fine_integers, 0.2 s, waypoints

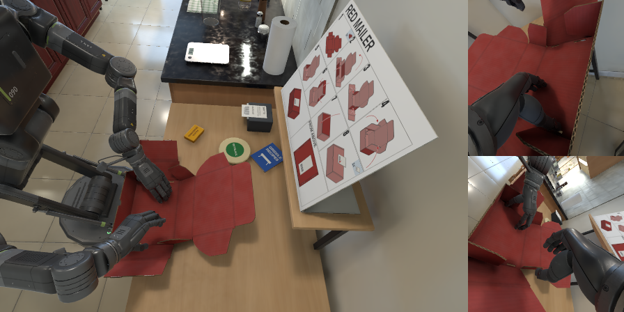R 491 -387 948, 36 14 -92, 20 96 22, 50, tips 15 13 125, 21 80 126, 4 77 125, -12 78 122, -28 89 109. L 438 -191 815, 1 -1 -100, -74 68 -1, 94, tips 16 7 124, 21 -98 126, 4 -105 124, -13 -101 122, -28 -100 104. Base. Camera 686 -585 1647, 6 56 -82, 100 1 7
49147,-38684,94773,3312,27548,2619,5011,1495,1349,12466,2075,8005,12572,444,7715,12531,-1212,7753,12153,-2758,8949,10913,43840,-19081,81524,-12624,28699,-184,9358,1587,708,12438,2088,-9814,12621,351,-10485,12411,-1261,-10139,12171,-2791,-10019,10403,0,0,0

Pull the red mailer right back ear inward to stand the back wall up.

51727,-39184,94196,1118,27819,1522,4246,1495,1749,12466,2075,7505,12572,445,7215,12531,-1212,7253,12153,-2758,9022,10900,43702,-18599,79986,-12713,28757,253,7910,1540,-259,12618,2100,-9560,12686,372,-10082,12580,-1266,-10077,12174,-2785,-10088,10435,-5,0,4
